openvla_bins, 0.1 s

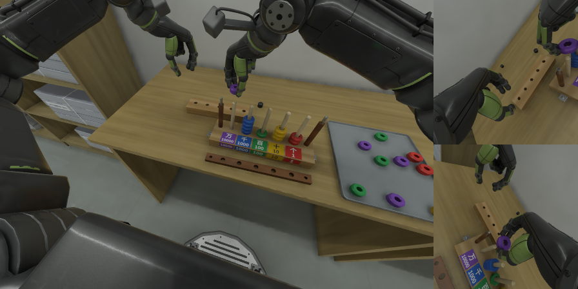R 50 -155 417, -1 60 80, -30 -76 57, 28, tips 15 24 124, 24 66 125, 6 69 126, -10 43 56, -22 42 51. L -98 -229 466, 2 61 79, -66 60 -45, 32, tips 15 -23 124, 24 -70 125, 6 -71 126, -10 -40 66, -21 -40 59. Base. Camera 1223, 0 -62 -78

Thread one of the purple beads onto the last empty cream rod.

128 132 133 130 129 127 36 128 128 128 128 128 128 128 128 128 128 128 128 128 128 128 128 128 128 128 128 128 85 128 128 128 128 128 128 128 128 128 128 128 128 128 128 128 128 128 128
